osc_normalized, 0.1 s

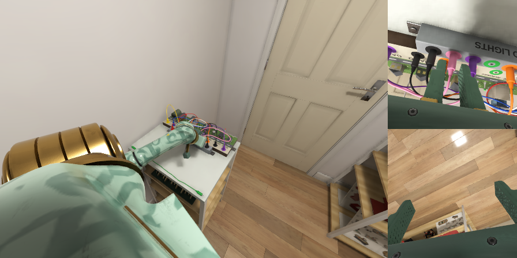R 294 -398 420, 0 0 -100, 0 100 0, 110. L 449 433 70, 59 16 -79, -27 96 -1, 19. Base. Head 50 42. Camera 95 64 621, 48 57 -67, 77 -64 0

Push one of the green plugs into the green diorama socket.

[0.000, 0.000, 0.000, 0.000, 0.000, 0.000, -1.00, -0.083, 0.005, 0.085, 0.008, 0.079, -0.045, 0.66, 0.000, 0.000, 0.000, 0.000, 0.000]
